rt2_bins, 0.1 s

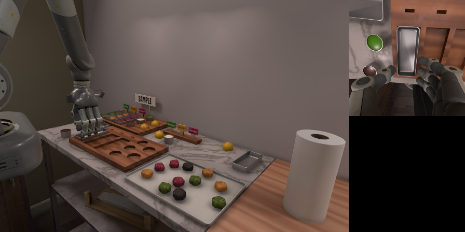R 379 301 62, -3 3 -100, 18 -98 -3, 55, tips 0 -41 176, 30 37 177, 0 38 178, -30 38 178. Base. Camera 85 -621 392, 63 73 -28, 76 -65 3

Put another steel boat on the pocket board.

0 132 133 134 128 128 141 148 128 128 128 128 128 128 128 128 128 128 128 128 128 128 128
